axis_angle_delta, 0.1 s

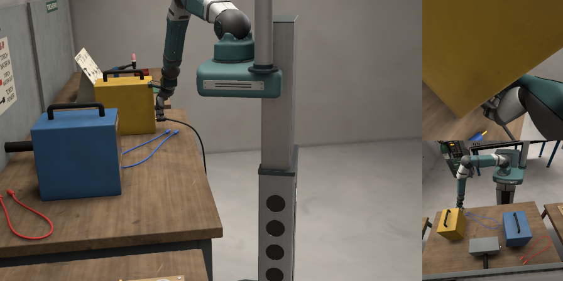R 468 -427 913, 5 21 -98, 46 -87 -16, 15, tips 13 33 123, 22 64 125, 4 63 125. Base. Camera -217 1565 1507, 21 -92 -32, -98 -21 -3

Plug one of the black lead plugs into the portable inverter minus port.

position: 0.6 0.7 -0.1; rotation: 0.13 0.08 0.99 0.6; gripper: 0.0; thumb: 0.6 3.1 -1.5; index: -0.2 -2.1 -0.9; middle: 0.1 -1.2 -0.5
base: 0.0 0.0 0.0
